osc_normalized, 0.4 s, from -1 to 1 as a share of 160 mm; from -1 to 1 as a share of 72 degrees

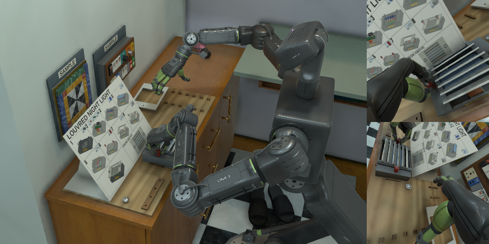R 549 -298 143, 0 0 -100, 54 84 0, 96, tips 14 -35 107, 21 130 107, 4 130 109, -13 129 106, -32 121 88. L 503 24 74, 5 -4 -100, -100 5 -5, 5, tips 15 -36 124, 24 -56 126, 6 -56 125, -10 -43 56, -22 -42 51. Base. Camera 60 1225 1181, 22 -76 -61, -96 -29 2

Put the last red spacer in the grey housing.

[0.104, -0.057, -0.065, -0.002, -0.002, -0.092, -1.00, -0.002, 0.022, 0.028, 0.001, -0.042, 0.036, 0.002, -0.039, 0.034, 0.000, -0.031, 0.027, 0.015, -0.023, 0.028, 0.000, 0.000, 0.000, 0.000, 0.000, 0.000, 0.84, -0.011, 0.086, 0.022, 0.010, -0.069, 0.020, 0.000, -0.040, 0.014, 0.000, 0.000, 0.000, 0.000, 0.000, 0.000, 0.000, 0.000, 0.000]
